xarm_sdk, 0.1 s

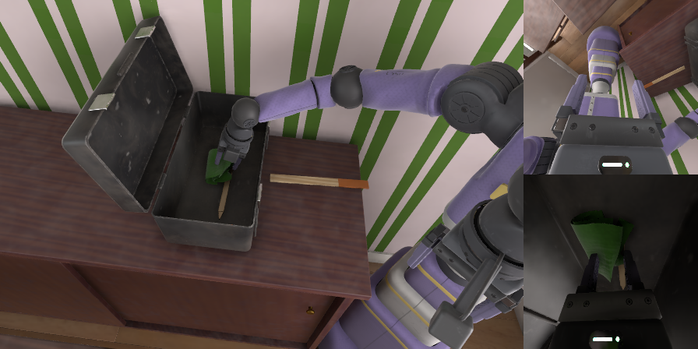R 288 -533 47, 19 -20 -96, -68 68 -27, 36. L 327 -27 337, 0 0 -100, 0 -100 0, 68. Camera 591 -60 707, -41 -46 -78, -78 63 4
right.set_servo_cartesian([288.2, -533.0, 46.6, -164.1, -0.1, -135.1])
right.set_gripper_position(448)
left.set_servo_cartesian([326.5, -27.3, 337.5, -179.9, 0.1, 0.0])
left.set_gripper_position(850)

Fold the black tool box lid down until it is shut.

right.set_servo_cartesian([288.0, -533.4, 65.4, -162.6, -0.1, -135.1])
left.set_servo_cartesian([326.4, -27.3, 337.5, -179.9, 0.1, 0.0])
